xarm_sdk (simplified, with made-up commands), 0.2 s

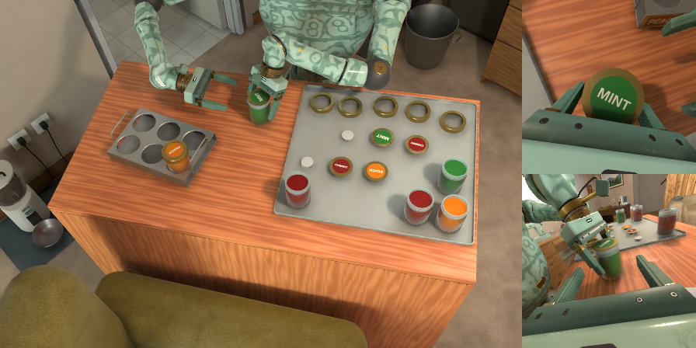R 492 -199 95, 6 98 -17, 100 -6 1, 94. L 489 -101 50, 35 -24 -91, -54 -84 1, 85. Base. Camera 1493 250 1297, -51 -20 -84, -23 97 -9
right.set_servo_cartesian([491.9, -198.8, 94.6, 176.0, -80.3, 90.5])
right.set_gripper_position(727)
left.set_servo_cartesian([489.3, -100.8, 50.2, 179.4, -25.1, -32.7])
left.set_gripper_position(659)
base.move(0.0, 0.0, 0.0)

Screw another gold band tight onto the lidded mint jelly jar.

right.set_servo_cartesian([489.6, -198.0, 89.5, 176.4, -81.9, 90.8])
left.set_servo_cartesian([489.4, -100.6, 49.8, 179.5, -25.2, -32.7])
base.move(-0.1, 0.0, 0.0)
